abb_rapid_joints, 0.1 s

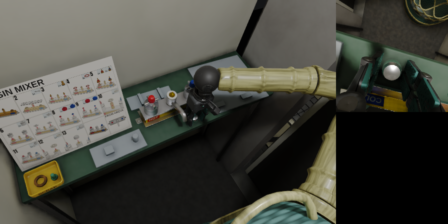R joints 118 50 72 125 -73 -84 -120, 581 -160 19, 0 0 -100, -19 98 0, 45. Torso joints 465. Base. Camera 147 155 832, 50 -22 -84, -29 -95 8
MoveAbsJ [118.4,50.3,72.1,124.9,-72.6,-83.7,-120.4], vmax, fine, tool0;
g_MoveTo 44.8;
Set_torso [464.8];
Set_base [0.0,0.0,0.0];

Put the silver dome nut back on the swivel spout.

MoveAbsJ [118.4,50.4,72.0,124.9,-72.6,-83.6,-120.4], vmax, fine, tool0;
g_MoveTo 21.7;
